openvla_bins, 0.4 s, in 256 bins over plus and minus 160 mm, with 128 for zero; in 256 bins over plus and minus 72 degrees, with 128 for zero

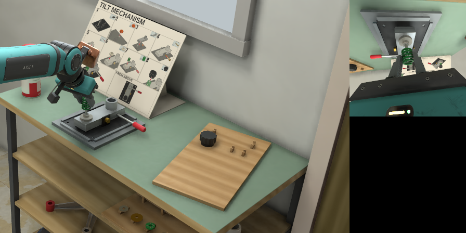R -270 -47 1773, 16 50 85, -90 -28 33, 29. Camera 962, 10 -87 -49

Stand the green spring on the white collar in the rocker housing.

127 142 136 128 128 128 56
